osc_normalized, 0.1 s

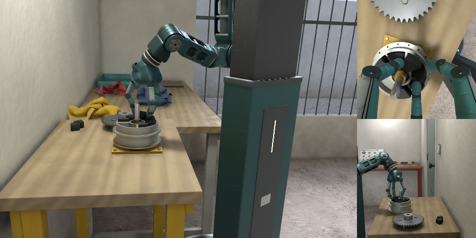R 134 256 109, 9 -4 -100, -69 -72 -3, 47, tips 0 -35 156, 26 15 153, -26 15 152. Base. Camera -691 750 346, 77 -58 -27, -60 -80 3

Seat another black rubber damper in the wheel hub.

[0.003, 0.001, 0.004, 0.000, 0.000, 0.000, 0.35, 0.000, 0.041, -0.009, 0.000, 0.000, 0.000, 0.000, 0.000, 0.000, 0.000, 0.000, 0.000]
